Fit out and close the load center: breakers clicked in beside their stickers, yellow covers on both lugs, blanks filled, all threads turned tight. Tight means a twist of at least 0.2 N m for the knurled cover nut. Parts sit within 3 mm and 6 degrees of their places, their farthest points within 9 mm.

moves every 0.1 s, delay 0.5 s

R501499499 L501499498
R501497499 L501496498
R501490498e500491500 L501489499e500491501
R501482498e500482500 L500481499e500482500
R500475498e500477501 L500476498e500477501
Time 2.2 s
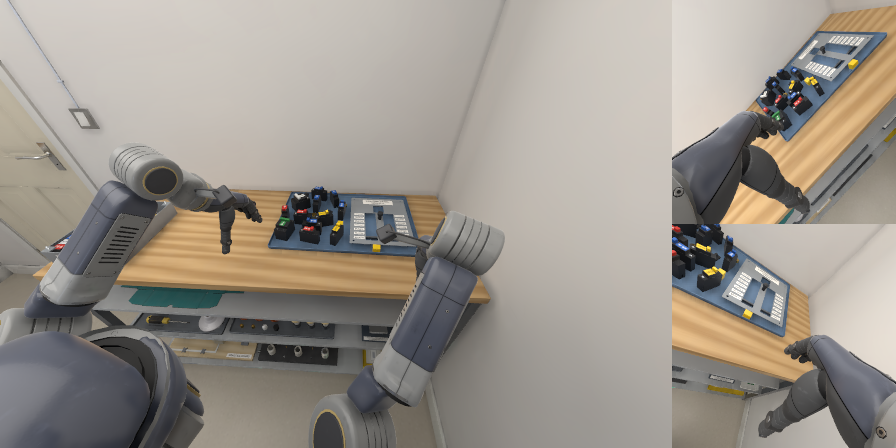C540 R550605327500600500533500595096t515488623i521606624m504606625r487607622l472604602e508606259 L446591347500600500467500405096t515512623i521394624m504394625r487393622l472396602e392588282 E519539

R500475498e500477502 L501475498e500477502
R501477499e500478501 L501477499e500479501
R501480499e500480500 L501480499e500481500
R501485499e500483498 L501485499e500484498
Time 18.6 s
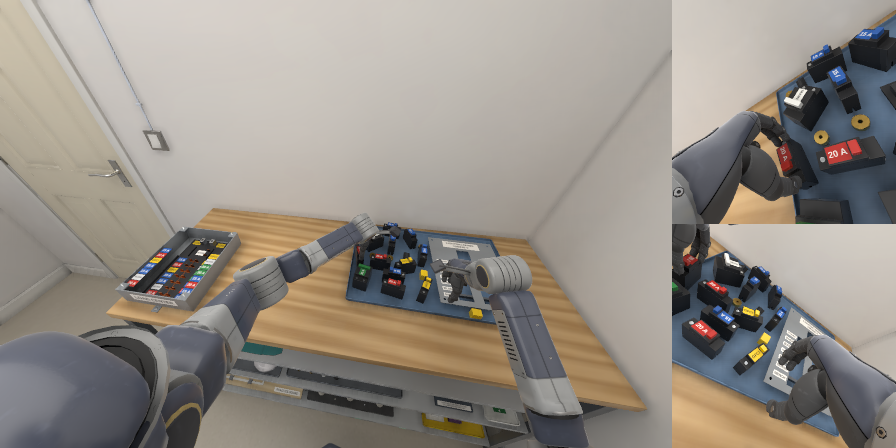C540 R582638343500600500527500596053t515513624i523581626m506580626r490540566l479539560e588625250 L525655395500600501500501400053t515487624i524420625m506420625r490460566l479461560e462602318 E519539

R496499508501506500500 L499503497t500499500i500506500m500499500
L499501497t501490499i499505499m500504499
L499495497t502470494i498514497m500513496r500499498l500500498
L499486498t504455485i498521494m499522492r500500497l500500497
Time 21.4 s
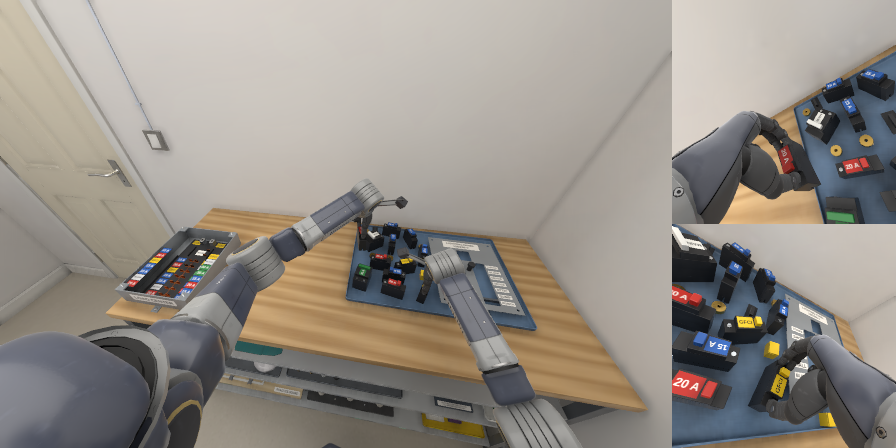C540 R577655357500600500554500584053t515513624i523581626m506580625r490540566l479539560e581623260 L525629394500600500500500400039t516482624i524429626m507429626r490457556l478458551e461592323 E519539

Ri500495500m500495500 L493499484500518500500t502476495i499510498m499512496e475508497
Rt500505500i500494500m500495500 L491500478500525500500t502470493i498513497m499515495e467511494
Rm500496500 L489499474500530500500t502473494i499512497m500514495l500499500e466513491
Rt500504500i500494500m501500500 L489499473500532500500t501477495i499510498m500512496r500500499l500499499e468513489
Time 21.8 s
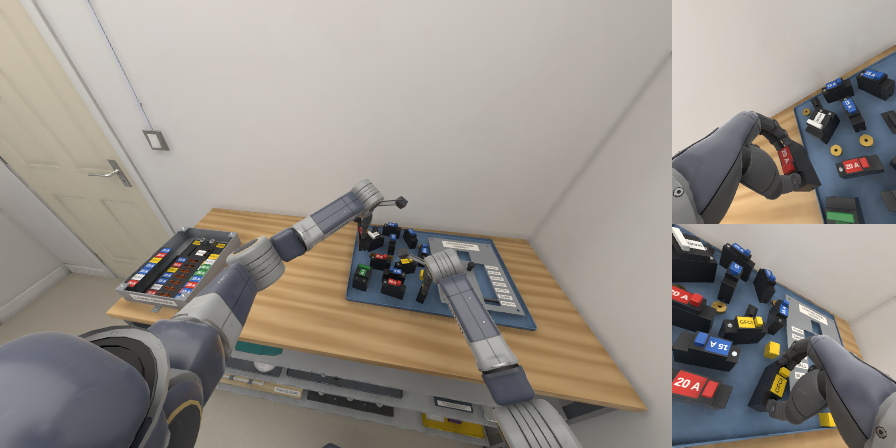C540 R576655357500600500554500584051t515514624i523580626m506579625r490540566l479539560e581623260 L525629394500600500499500400040t515484625i524429625m507430626r490457556l478458551e460592322 E519539

Rt501507499i500496499m500496499 L489499473500533499500t501480496i499509498m500511496e472511489
Rt502527493i499487497m500487496r500500497l500500498 L489499473499533500500t501483497i499507499m499510497e476508489
R500497499t504543484i498478494m499478492l501500497 L489499473499532500500t501484498m499509497e480505491
R500489499t505548479i497475492m499476490r500500497 L489499473500532500500t501485498i499506499m499508497
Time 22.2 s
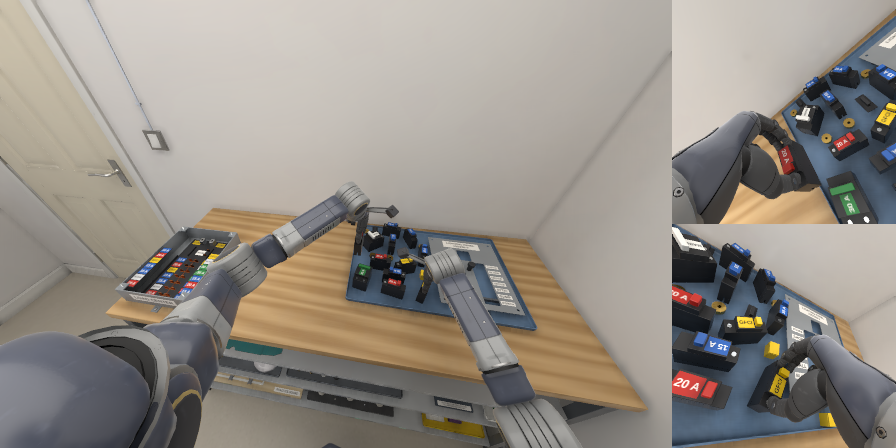C540 R577654357500600500554500584042t515518625i524575626m506574626r490540566l479539560e581623260 L521629386500600500464500407039t515483625i524429626m506430626r490457557l478459552e447597320 E519539

R500477499t505548479i497474492m499475490r500500497l501501497e506492507 L489500472500532500500t500486498
R500463499t505544482i497476493m499476491r500500497 L489499472499532500500t500487498i500505499m500507498
R499454499501498500500t504539485i498479494m499479492r500500497l500500498 L489498473499533500500t500488498
R495451501500493500500t503532490i498483496m499483495r500500497l500500498 L490499473500533500500t500487498
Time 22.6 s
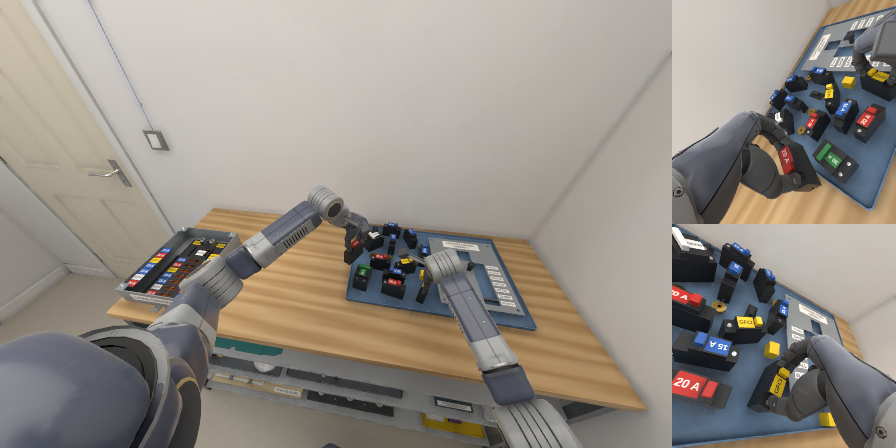C540 R577655357500600500554501584038t515520624i524573625m506573625r490540564l479539558e581622260 L516629374500600500424500434039t516483625i524429626m506430626r490457556l478458551e435601315 E519539

R491459503500487500500t502524494i499488498m499488497l500500498 L490499473500532500500
R484476506500478500500t502516497i499491499m500491498r500501497l500501498 L489500473499532501500t501483497i499507498m500509497
R480491507500473500500t501512498i500493499m500493498l500501498 L490499476499528501500t501482497e501494504
R479498508500471500500t501509498i500494499m500494498l500501498 L494499482500521500500e501494504
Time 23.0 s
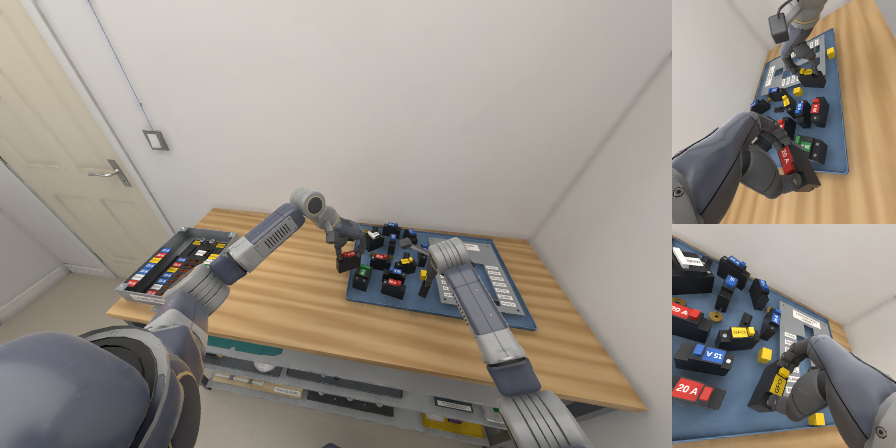C540 R576641357500600500553500585037t515520625i524573625m506573625r490540561l479540555e583618264 L512629363500600500403500478040t515484625i524429626m506430626r490457556l478458551e430603312 E519539

R479500508500470500500t501508499i500496499m500495499r499501499 L496499489500514500500t501479496i499508498m499511496
R478501507501470500500t501511498i499495499m500494498r499502499 L498499494t502477495i499509498m499512496
R478501507501471500500t501519496i499492498m500491497r499501500l500500501 Li499510498
R478500508500471500500t502530492i498486497m499486496 Lt502476495
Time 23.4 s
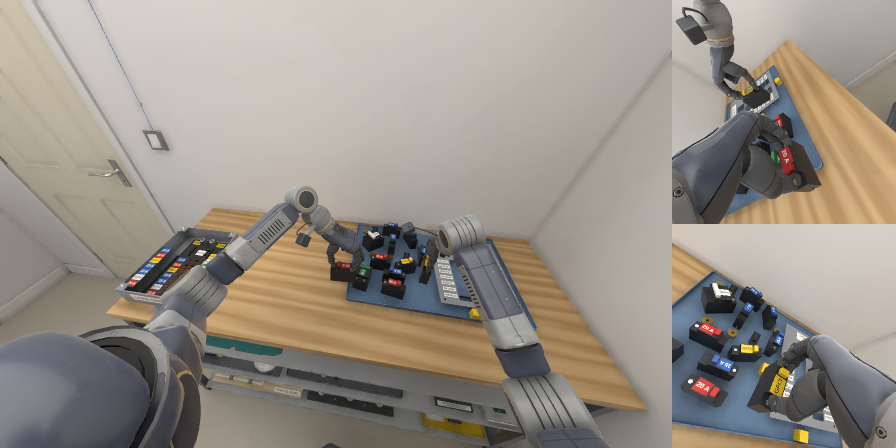C540 R570629360500600499526500597039t515519625i524573626m506573626r491541558l479540553e585614268 L507629352500600500403500523039t515484625i524429626m507430626r490457556l478458551e430602312 E519539

R479499508500471501500t504540486i498481495m499481493 Lt501477496
R479500507500472501500t504540486i498481495r500501499l500501499 Lt501479496i499509498
R482500506501475500500t504538487 Lt501480496m499511496
R487500504501481500500t503535489i498482496m499483494 Lt501482496i499508498m500510496
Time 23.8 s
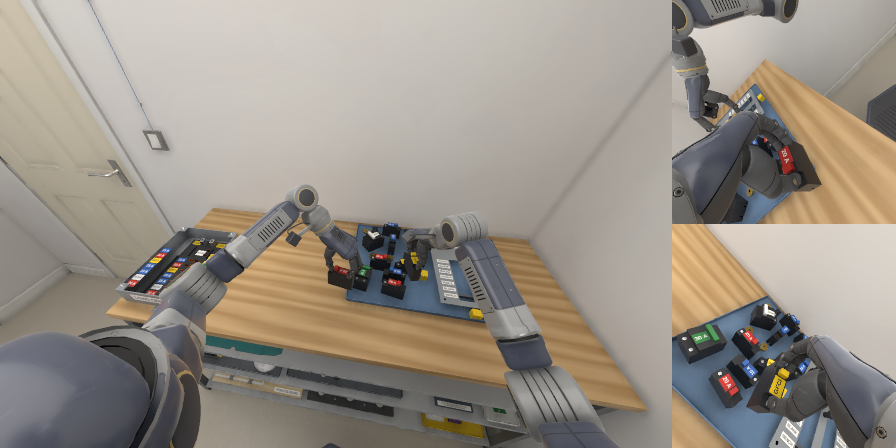C540 R560630364501600500482500598039t515518625i524573626m507573625r490542557l478541551e585611270 L506629349501600500406501535039t516483625i524429625m506430626r490457556l478458551e430602312 E519539

R492499502501489500500t503530491i498485496m500485495 Lt501483497i499507499m500509497
R497498499500495500500t502523494i499489497m500488496 Lt501484497
R500499498t501517496i500492498m500492497 Lt501477495i499509498m499511496
Rt501513497i500494499m500493498 Lt501476495i499510498m499512496
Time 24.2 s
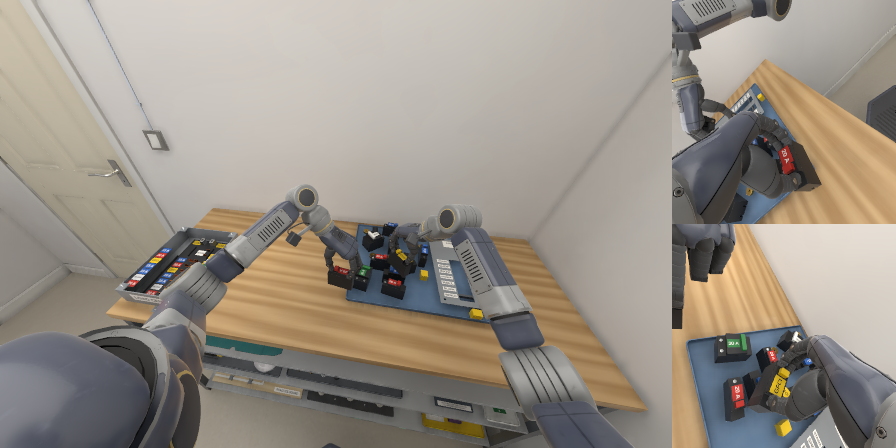C540 R551631367500600500443501582038t515520624i524573625m506572625r490543557l478542551e583605276 L506629349500600500406501535039t516483625i524429626m506430626r490457556l478458551e430602312 E519539

Rt501513498 Lt501478496
Rt501519496i499491498m499491497 Li499509498m500511496
Rt502530492i498486497m499486496 Lt501480496
R501499498t504541485i498480495m499480493 Li499508498
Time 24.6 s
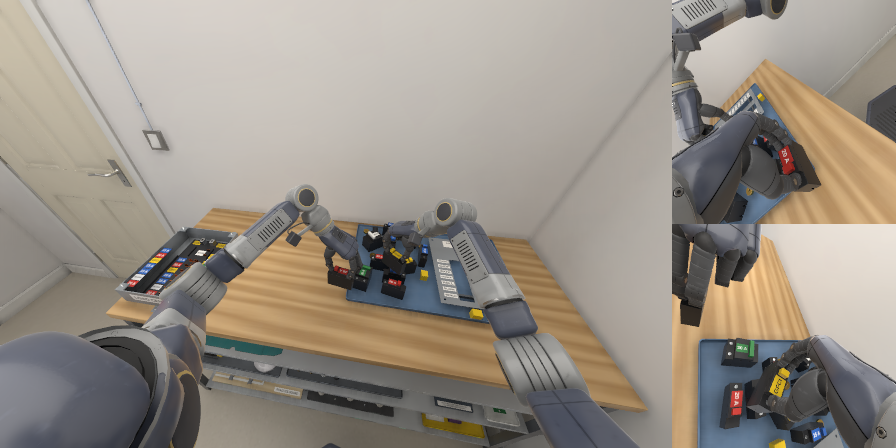C540 R549631368501600500435501576038t515519624i524573625m506573625r490543556l478542551e582602278 L506629349500600500406501535039t516484624i524429626m506430626r490457556l478458551e430602312 E519539

Rt504542484i498479494m499480492 Lt501481496m499510496
R501499498t504540485 Lt501481497
Rt503537487i498481495m499481493 Lt501480496
Rt503532490i498484496m500484495 Lt501476495i499510498m500512496
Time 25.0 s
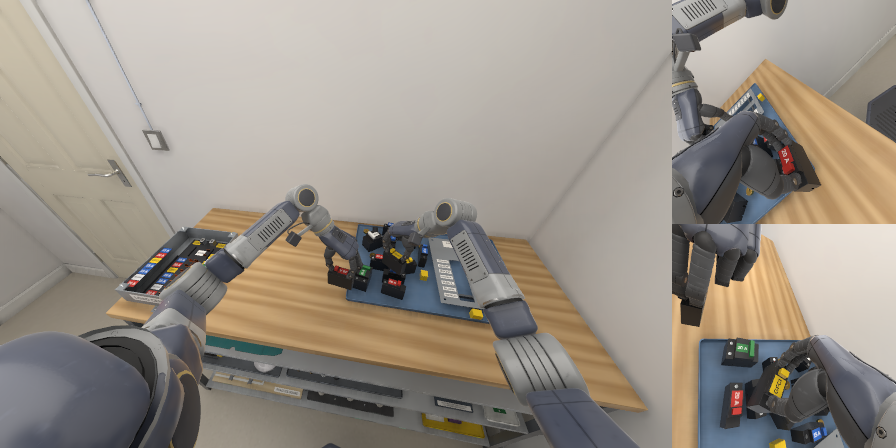C540 R549631368500600500435501576039t515519624i524573625m506573625r490543556l478542551e581603278 L506629349500600500406501535039t516483624i524430626m506430626r490457556l478458551e430602312 E519539

Rt502525494i498488498m500488497r500501499 Lt502473494i499511497m500513495
Rt501516497i499492499m500492498l500500499 B501504506
Rt500512498i499494499m500493498 Lt501474494 B504510516
Rt500509498i500495499m500494498 Lt501475495m499513496 B508518528
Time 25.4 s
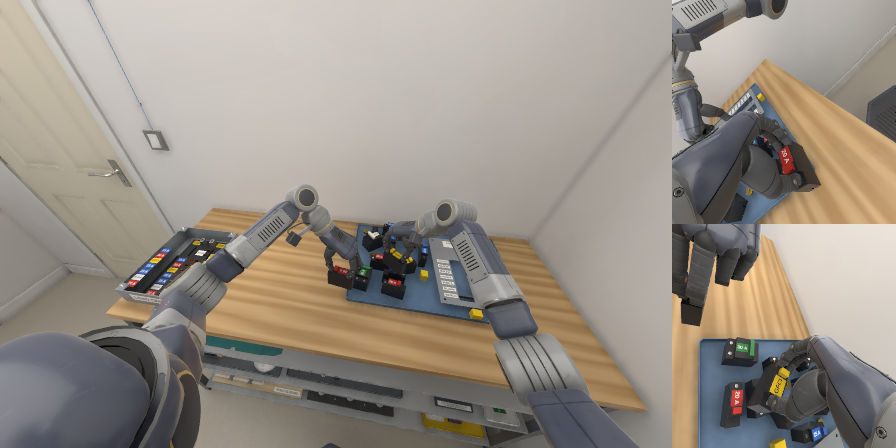C540 R549631368500600500435501576038t515520624i524573625m506572625r490543556l478542551e582603278 L506629349500600500406501535039t516484624i524430626m506430625r490457556l478458551e430602312 E519539

Rm500495498r500499500l501500501 B510526539
Rt501515498i499494499m500493498r500499501 Lt502474494 B512533550
Rt502525495i499489498m500489497r500499502l501499502 Lt502475495i499510498 B514539559
Rt504538488i498482496m499482494 Lt501477495i499509498m500512496 B516544567
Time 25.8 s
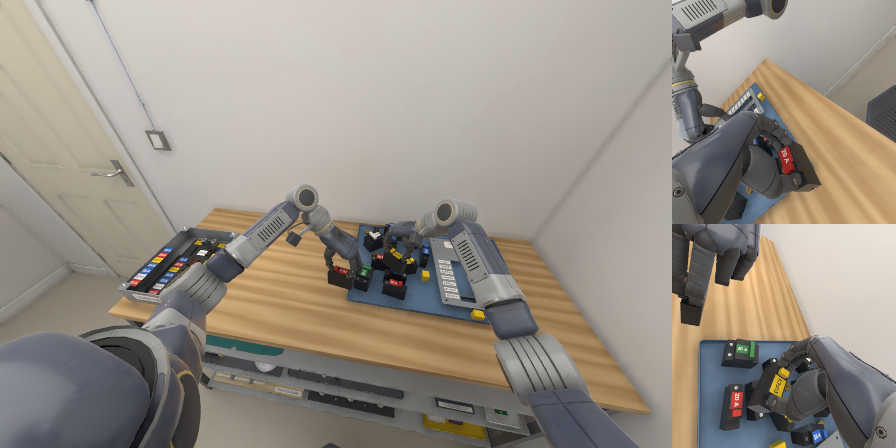C540 R549631369500600500435500576039t515519625i524573626m506573626r490544556l478542550e580603279 L506629349500600500406500535039t516483624i524430625m506430625r490457556l478458551e428602313 E519539

Rt505544483i498478494m499479492 Lt501478496m500511496 B516548572
Rt504539486i498480495m499480493r500500499l500500499 Lt501480496i499508498 B517550575
Rt503534489i498483495m499483494l500501499 Lt501481496m500510496 B517550577
Rt502527492i498486496m499486495r500501498 L499499498t501481497i499507499 B517550577
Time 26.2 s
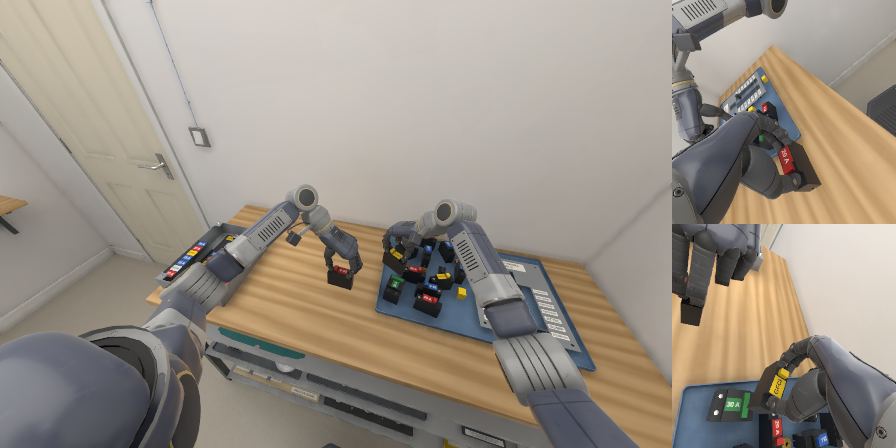C540 R549631368500600500435500576039t515519625i524573626m507573625r490543557l478542551e581603278 L506629349500600500406500535039t515484625i524430625m506430626r490457556l478458551e429602312 E519539

Rt502520495i498490498m499490497 B516549574
Rt501515497i499493499m500492498 Lt502475495i499510498m499512496 B515546569
Rt501512498i499494499m500494498 B514541563
Rt500511498i500495499 Lt501478495i499510498 B513536556
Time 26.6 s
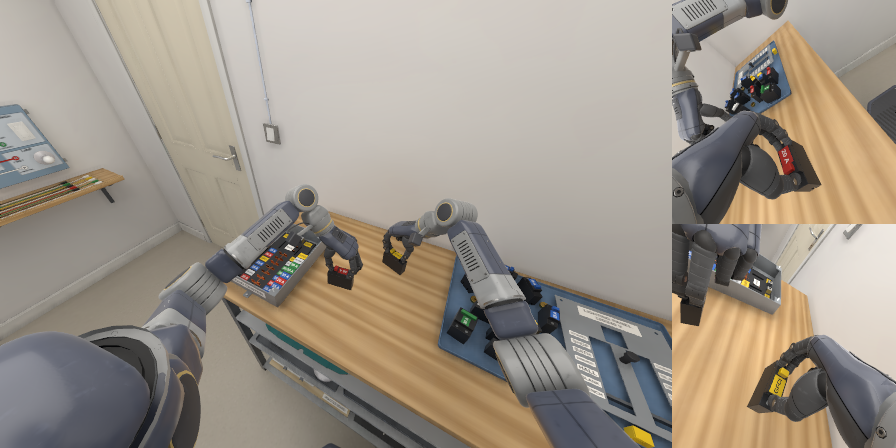C540 R549631368500600500435501576038t515520625i524573626m506573625r490543557l478541551e581603277 L506629349500600500406501535039t515484625i524430625m506430625r490457556l478458551e430602311 E519539

Rt501514498i499493499m500493498 Lt501479496i499509498m500511496 B511530546
Rt501521495i499490498m500490497r500500501 Lt501481496i499508498 B509523535
R503499497501500501500t502531491i498485496m500485495r500499501 B506515523
Rt503535489i498483496m499483494 Lt501482497m500510497 B503507511
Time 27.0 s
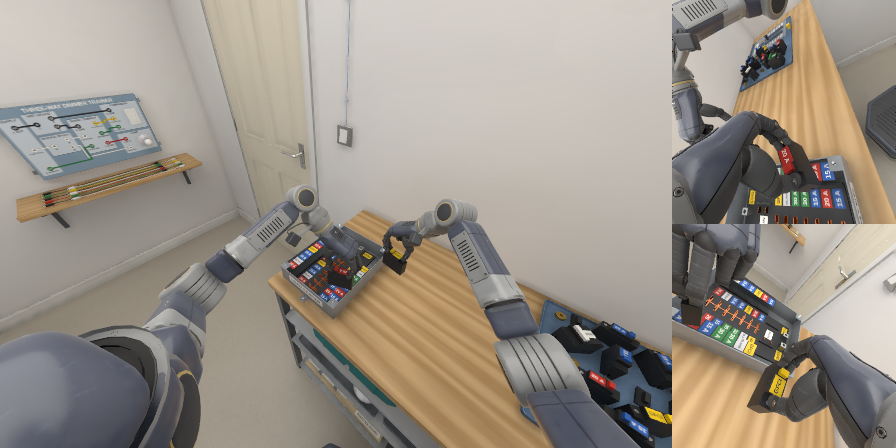C540 R549631368501600499435501576039t515519625i524573626m506573626r490543556l478542551e582603277 L506629348501600499406501535039t516483625i524429626m506430625r490457556l478458551e430602311 E519539

Rr500500499 Lt501479496m499511496
Lt501475495i499510498m499513496
Rt503532490i499484496m500484495
Rt502529492i499485497m500486496
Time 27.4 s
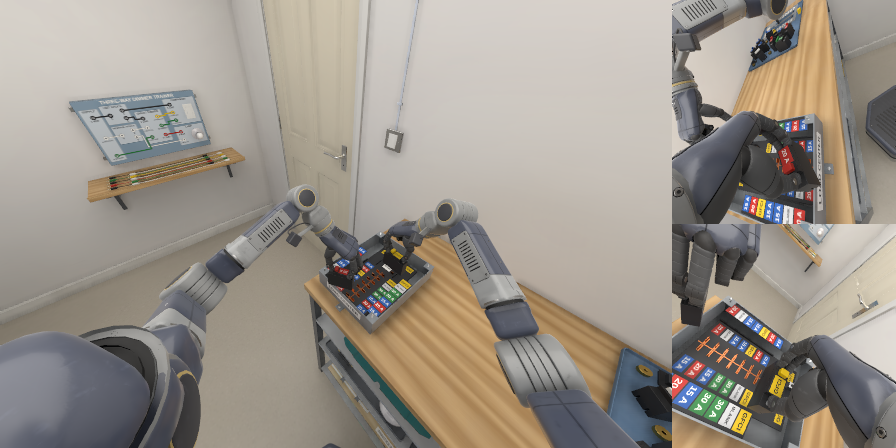C540 R550631368501600500435501576038t515519624i524573626m506573625r490543557l478542551e583603277 L507629348501600499406501535039t516484625i524430626m506430625r490457556l478458551e431602311 E519539

Rt502525493i499487497m500487496 Lt501477496m500512496
Rt501521495i499489498m500489497 Lt501479496i499509498m500511496
Rt501517496i499491498m500491497 Lt501482496i499508498
R501498498t501515497i500492498 Lt501484497i499506499m500509497
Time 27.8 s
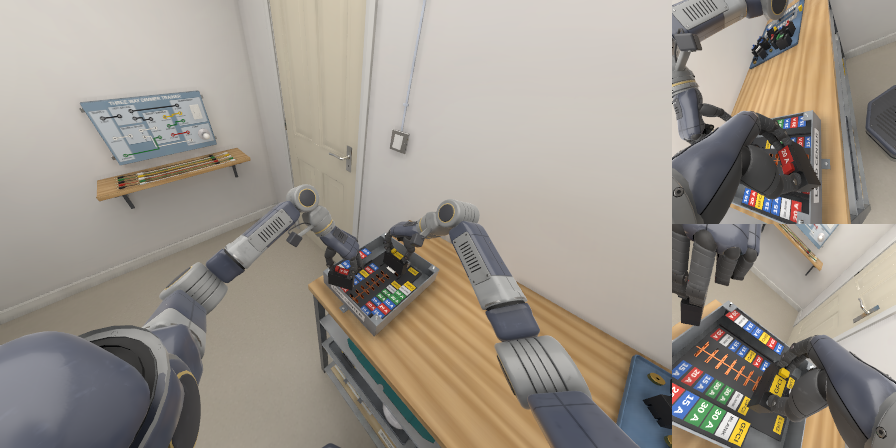C540 R549631368500600500435500576038t515520624i523573626m506573625r490543556l478542551e581603278 L506629349500600500406500535039t516483625i524429626m506430626r490457556l478458551e429602313 E519539

Lt500485498
Rt501520496i499491498m499490497 Lt501481497i499507499m499510497
R505506499t502530492i498487497m499486496 Lt501478496i499509498m499511496
R512515499t504538488i498482496m499482494
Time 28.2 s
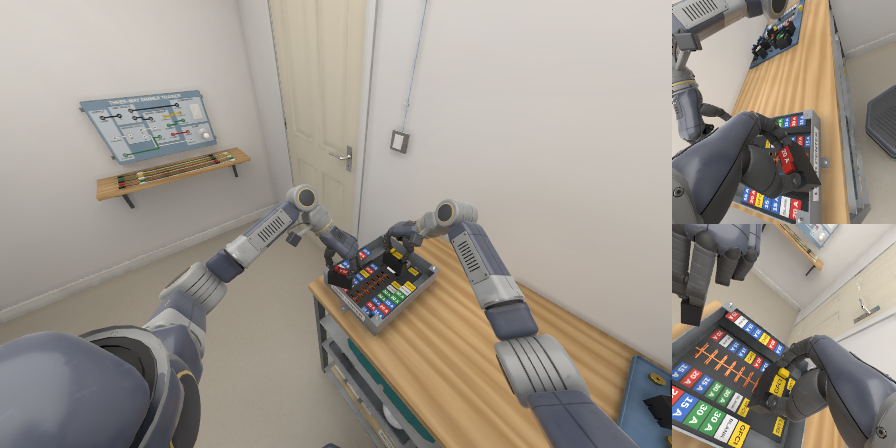C540 R549631368500600500435500576039t515519624i523573626m506573626r490543556l478542551e582603277 L506629349501600500406501535039t516483625i524429626m506430626r490457556l478458551e430602312 E519539

R512524499500500501500 Lt501480496i499508498
R506531499t503535489i499483496 Lt501481496m500510496
R501530498t503532490i498484496m500484494
R500524498500500500500t502527493i499487497m500487496 Lt501480496m500511496
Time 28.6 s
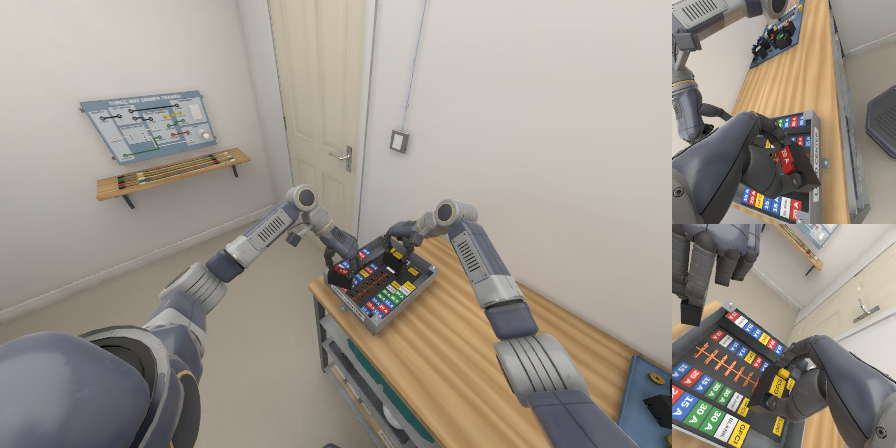C540 R550632368500600500435500576038t515519624i524573625m506572625r490543556l478542551e582603278 L506629349500600500406501535039t516484625i524429626m506430626r490457556l478458551e430602312 E519539

R500517499t501520495i499491498m500490497 Lt501477495i499509498m500512496
R500513499t501516497i499493499m500492498 Lt501474494i499511497m499513495
R500511498t501512498i499495499m499494498
R501512498t501512498 Lt501475495i499510498
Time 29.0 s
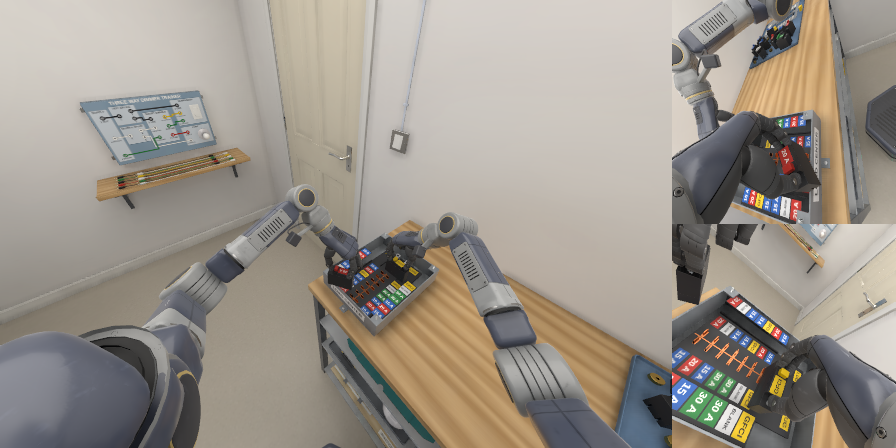C540 R553644368499600500435499576038t515519625i524572626m506572625r490543556l478542551e581607275 L506629349500600500406501535039t516484625i523430626m506430625r490457556l478458551e430602312 E519539

R501513498t501516497i500493499m499493498
R500514498t502523495i499490498m500490497 Lt501474494i499511497
R500516498t502534490i499485496m500485495r500500501 Lt501476495i499510498m500513496
Rt504542485i498479494m500480493 Lt501478495i499509498m500512496
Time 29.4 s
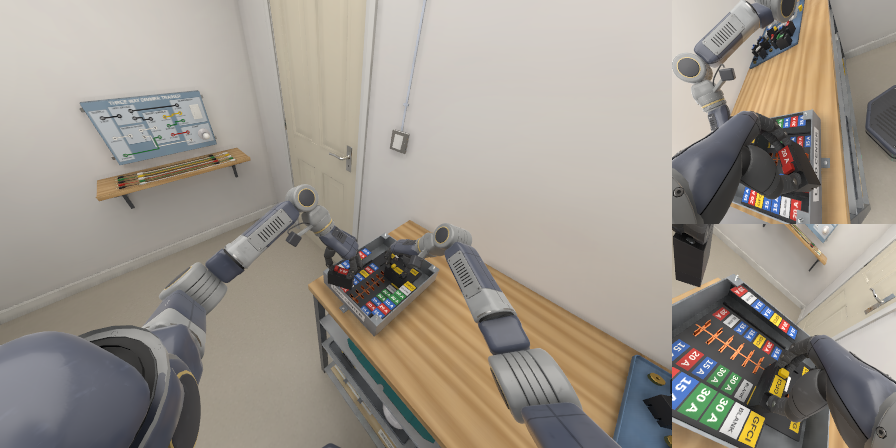C540 R553651369499600500435499576039t515519625i524573626m507573626r490543556l478542551e580609274 L506629349500600500406501535039t515483624i524430625m506430625r490457556l478458551e430602312 E519539

R501509498i498480494 Lm500511496
R501501497t503540486m499482493r500500499 Lt501480496
R501498497t503537488i498482495m499483494 Li499508498
Rt502531491i498485496m499486495 Lt501479496i499509498
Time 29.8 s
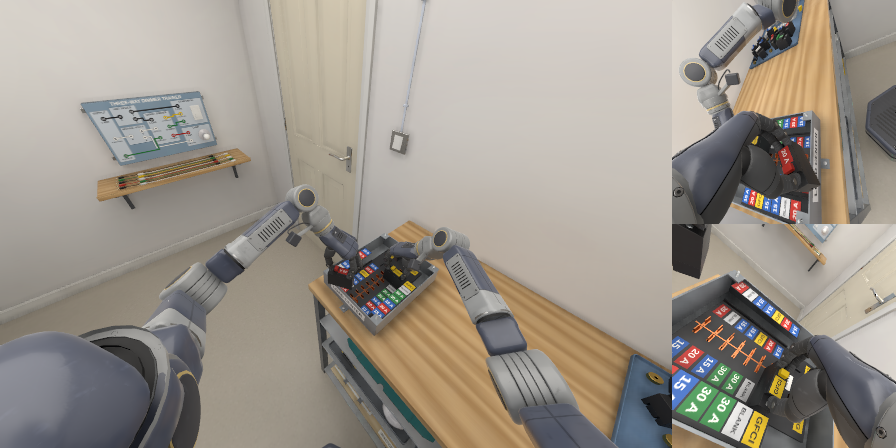C540 R553653370499600501435499576039t515518624i524572625m506572625r490543556l478542551e579609276 L507629350501600500406501535039t515483625i524430625m506430625r490457556l478458551e430602314 E519539

Rt501524495i498489498m499489497
Rt500518497i499492499m499492498 Lt501478496m500512496
Rt500513498i499494499m500494499
Rt500506499i500497499m500497499
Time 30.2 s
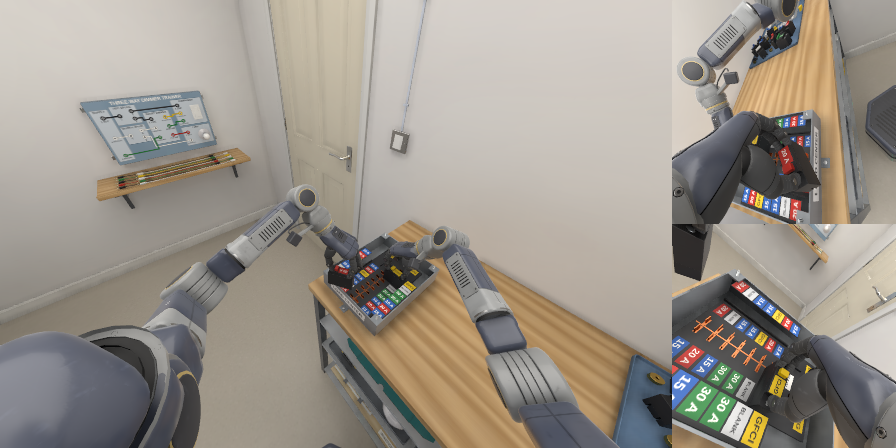C540 R553653369499600499435500576038t516519624i524572625m507572625r490543556l478542551e579609274 L507629349500600499406501535039t515483624i523429626m506430625r490457556l478458551e430602312 E519539

Rt501500500i500499500m500499500
Rt500498500i500501500m500501500
Rt500497500i500502500m500502500
Rt500496499i500503499m500503499
Rt500493499i500507499m500507499r500499502l500499501
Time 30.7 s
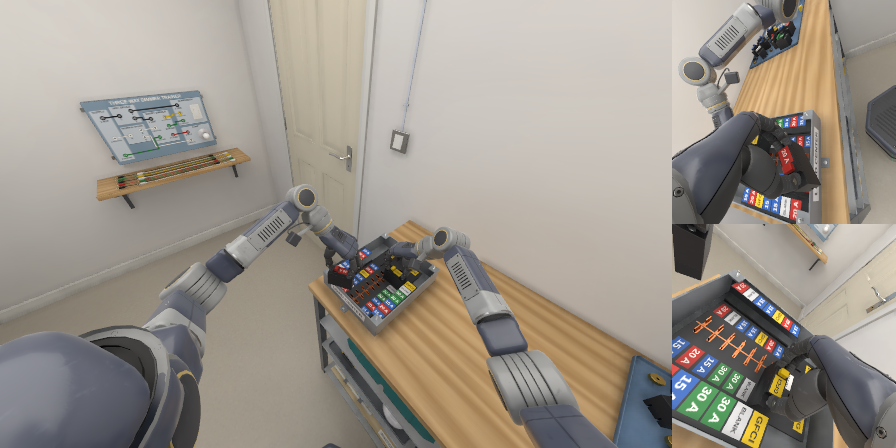C540 R553652369499600500435499576040t515518625i524574626m506573626r490543556l478542551e580609274 L506629349500600500406501535039t515483625i523429626m506430625r490457556l478458551e430602312 E519539

Rt500496500i500506500r500498506l501498505 Lt500479496m499511496
Ri500503500m500504500r500499505l500499503
Rt500501500r500499503l501498506
Rr500500502
Rm500499500 Lt501478496m500512496
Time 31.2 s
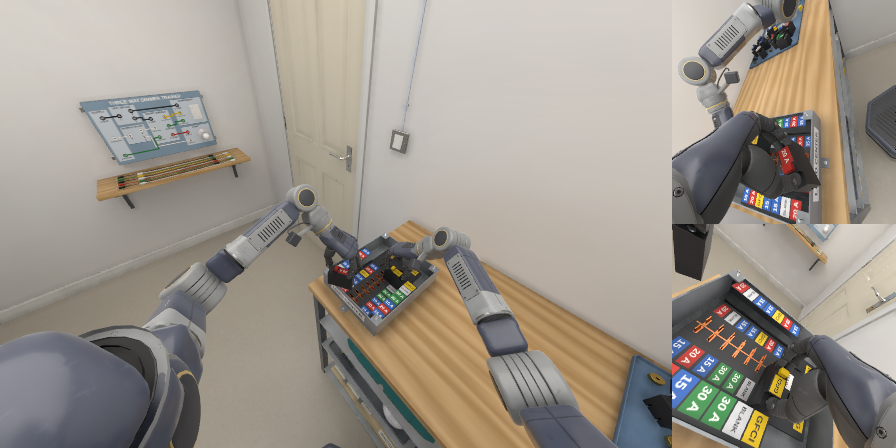C540 R553652369499600500435500576049t515514624i524577625m506577625r490543556l478542551e580609274 L506629349500600500406501535039t515483625i523429626m506430625r490457556l478458551e430602312 E519539

Rr500500502l500500502
Rr500500502 L505499498500504500500
L513500498500509500500
R500492498r500500502 L523501497500515500500
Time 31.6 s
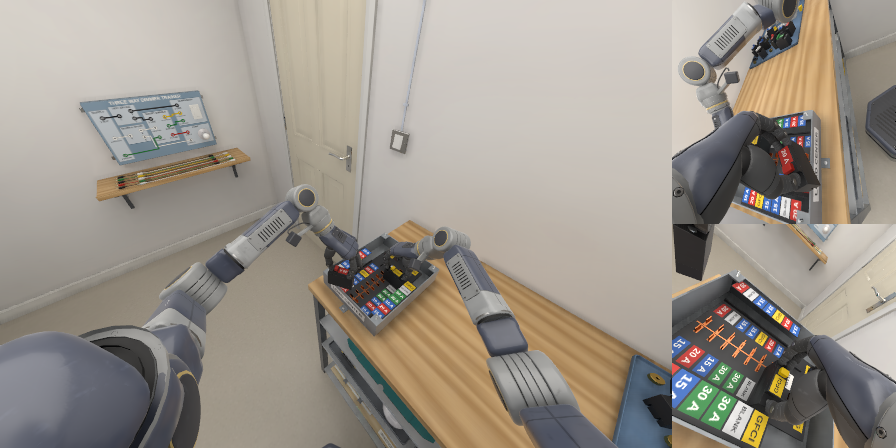C540 R553652369499600500435500576054t515512624i524581625m506581625r490541561l479539557e580609274 L506629349500600500406501535039t515483625i523429626m506430625r490457556l478458551e430602312 E519539

R501482498 L531501497500520500500
R506472494500499500500 L535501496501523500500
R512465487r500499501 L535501496501523500500
R522471478501499499500e519501490 L528501496500519500500
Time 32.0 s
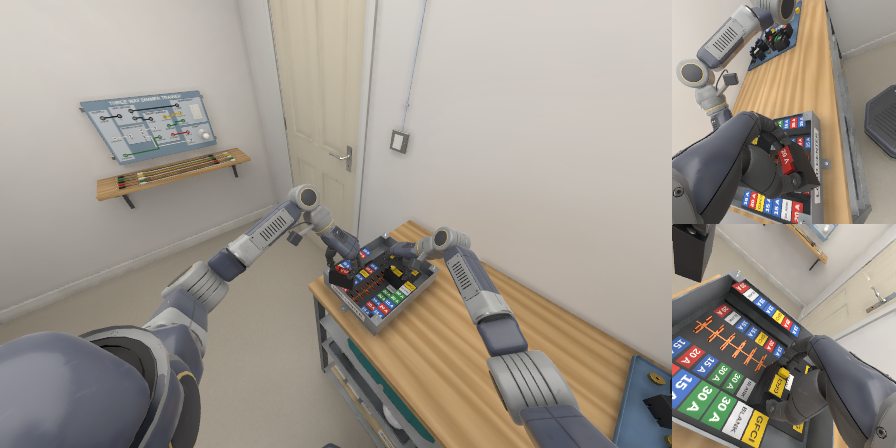C540 R553652369499600500435500576053t515513624i524581625m506581625r490541564l478539559e580609274 L509629349500600499409501541039t515483625i523430626m506430625r490457556l478458551e433601314 E519539

R530484470500498499500e522507482 L520500496500514500500
R534495466 L510499497501507500500t501479496i500508498m500511496
R535498465500498500500 L503499499501502500500
R535499466500498500500
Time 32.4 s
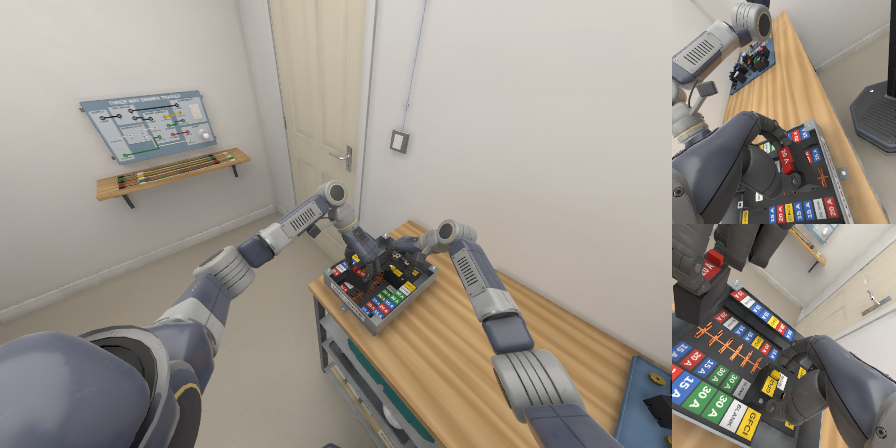C540 R555642366499600500434499575053t515513624i524581625m506580625r490541565l478539559e583608273 L523630348500600500427500568039t515483625i523429626m506430625r490457556l478458551e449595321 E519539

R533500467499498500500
R527500473499498500500 Lt501478496m499512496
R519500481
R511500489
